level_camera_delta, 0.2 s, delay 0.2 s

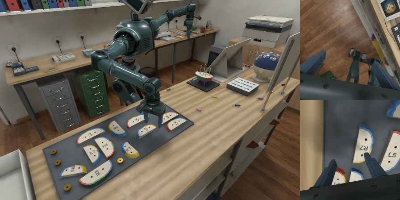R 6 564 637, 1 100 0, -87 1 49, 66. L 321 358 1526, 0 100 0, -12 0 -99, 110. Base. Camera 642, -1 56 83, 100 2 0

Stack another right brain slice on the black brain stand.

R438509406500527501500 L500500500
